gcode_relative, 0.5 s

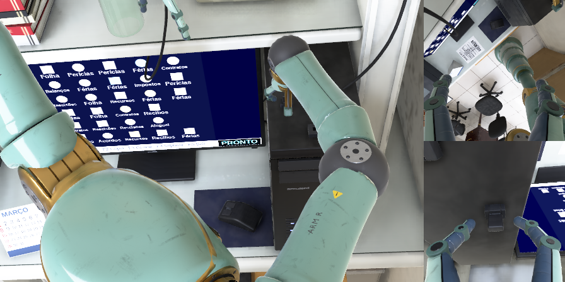R 453 166 1231, 24 24 -94, -70 71 0, 39, tips 0 -25 97, 0 25 97. L 284 261 1479, 0 0 -100, 0 -100 0, 83, tips 0 50 96, 0 -49 97. Camera -65 -292 2007, 36 50 -79, 71 -69 -11

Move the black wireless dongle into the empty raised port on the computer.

T1 G91 G1 X0.0 Y0.0 Z0.0 A0.0 B0.0 C0.0 S22.2
T1 M100 (thumb) 0.0 10.0 -0.3
T1 M100 (index) 0.0 -8.5 0.0
